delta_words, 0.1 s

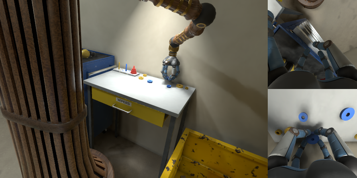R 319 425 1223, 0 100 0, -22 0 98, 44, tips 0 -21 178, 21 0 178, 0 43 178, -42 0 178. L -554 308 1241, 0 100 0, -43 0 -90, 20, tips 0 14 179, 140 0 161, 0 -26 179, -45 0 179. Base. Camera 1342, 3 41 91, 100 -8 0

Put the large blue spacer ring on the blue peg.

R left 16 up 26 away 3 tipleft 1 close 15t500509495i486500493m500486495r514500495 L right 0 tipaway 0t500500500i500500500m500500500r500500501 B500500500
